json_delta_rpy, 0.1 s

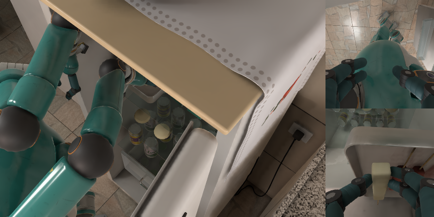R 378 321 75, 40 45 -80, -78 63 -3, 22, tips 0 -18 145, 12 21 146, -12 20 147. L 132 224 182, -26 -21 -94, 70 -72 -3, 40, tips 0 29 145, 12 -28 147, -12 -28 147. Camera 380 -368 1085, 3 49 -87, 100 -7 0

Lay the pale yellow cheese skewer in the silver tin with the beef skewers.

{"right": {"position": {"x": -0.7, "y": 0.2, "z": 0.0}, "grip": 0.06}, "left": {"grip": 0.31}}
